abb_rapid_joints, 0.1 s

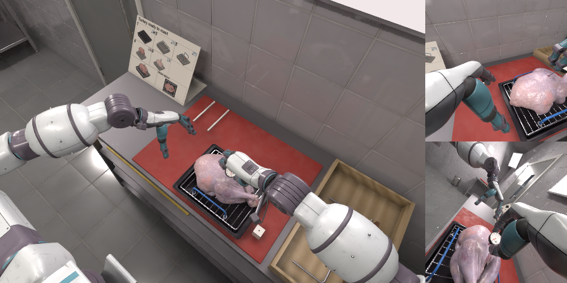R joints 114 35 -84 120 74 -36 10, 590 171 226, 19 36 -91, 13 91 39, 30, tips 22 31 153, 30 83 154, 6 80 154. L joints 136 96 -106 123 94 -50 33, 580 405 191, -1 -44 -90, -100 3 0, 118, tips 21 11 152, 30 -127 154, 6 -128 154. Torso joints 445. Base. Camera 240 -23 986, 44 35 -83, 63 -78 1
T_ROB_R: MoveAbsJ [113.6,34.6,-83.9,120.3,74.1,-36.3,10.1], vmax, fine, tool0;
T_ROB_R: g_MoveTo 30.4;
T_ROB_R: Set_thumb [21.6,31.0,153.2];
T_ROB_R: Set_index [30.4,83.4,154.4];
T_ROB_R: Set_middle [5.6,80.3,154.3];
T_ROB_L: MoveAbsJ [136.3,96.2,-106.2,122.7,94.4,-50.0,32.7], vmax, fine, tool0;
T_ROB_L: g_MoveTo 118.4;
T_ROB_L: Set_thumb [21.3,11.4,152.3];
T_ROB_L: Set_index [29.8,-127.4,154.3];
T_ROB_L: Set_middle [5.6,-127.5,154.3];
Set_torso [444.5];
Set_base [0.0,0.0,0.0];

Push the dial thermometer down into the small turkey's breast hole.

T_ROB_R: MoveAbsJ [113.1,34.3,-84.1,120.0,73.6,-35.9,10.1], vmax, fine, tool0;
T_ROB_R: g_MoveTo 15.8;
T_ROB_R: Set_thumb [23.3,48.8,149.2];
T_ROB_R: Set_index [29.8,70.6,150.7];
T_ROB_R: Set_middle [6.3,75.5,152.4];
T_ROB_L: Set_thumb [21.4,12.3,152.6];
T_ROB_L: Set_index [29.9,-128.2,154.2];
T_ROB_L: Set_middle [6.3,-127.5,154.3];
Set_base [-0.1,0.0,0.0];
